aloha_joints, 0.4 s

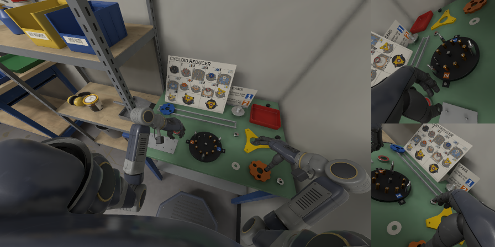R joints 34 9 1 118 48 -106 -38, 390 -237 128, 4 25 -97, 86 48 16, 96, tips 15 -12 123, 21 106 124, 4 106 125, -13 107 122, -28 104 102. L joints 31 8 -23 115 34 -98 -45, 401 155 83, 0 -1 -100, -65 76 -1, 21, tips 15 -29 125, 24 -65 126, 7 -65 125, -10 -40 66, -22 -39 60. Torso joints 631. Base. Head 16 54. Camera 103 20 643, 56 16 -81, 28 -96 0
[0.540, 0.138, -0.405, 2.012, 0.597, -1.710, -0.781, 0.22, 0.015, -0.029, 0.125, 0.024, -0.065, 0.126, 0.007, -0.065, 0.125, -0.010, -0.040, 0.066, -0.022, -0.039, 0.060, 0.592, 0.160, 0.019, 2.052, 0.839, -1.846, -0.672, 1.00, 0.015, -0.012, 0.123, 0.021, 0.106, 0.124, 0.004, 0.106, 0.125, -0.013, 0.107, 0.122, -0.028, 0.104, 0.102, 0.631, 0.000, 0.000, 0.000, 0.279, 0.941]

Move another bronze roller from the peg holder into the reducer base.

[0.727, 0.103, -0.229, 2.052, 0.628, -1.808, -0.899, 0.22, 0.015, -0.029, 0.124, 0.024, -0.065, 0.126, 0.007, -0.065, 0.125, -0.010, -0.040, 0.065, -0.021, -0.038, 0.060, 0.592, 0.160, 0.019, 2.051, 0.838, -1.845, -0.672, 1.00, 0.015, -0.012, 0.123, 0.021, 0.106, 0.124, 0.004, 0.106, 0.125, -0.013, 0.107, 0.122, -0.028, 0.104, 0.102, 0.631, 0.000, 0.000, 0.000, 0.279, 0.941]
